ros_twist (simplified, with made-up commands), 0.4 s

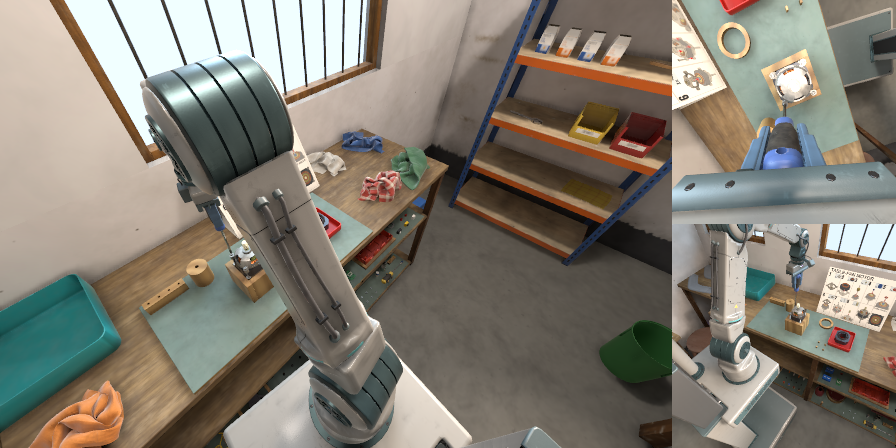R 541 27 299, 0 -1 -100, -98 18 0, 31. Base. Camera -15 100 781, 53 -43 -73, -63 -77 0

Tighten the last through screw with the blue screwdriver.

twist: {linear: {x: 0.005, y: 0.003, z: -0.005}, angular: {x: 0.01, y: 0.00, z: 1.73}}
gripper: {position: 0.021}
cmd_vel: {linear: {x: 0.000, y: 0.000}, angular: {z: 0.000}}
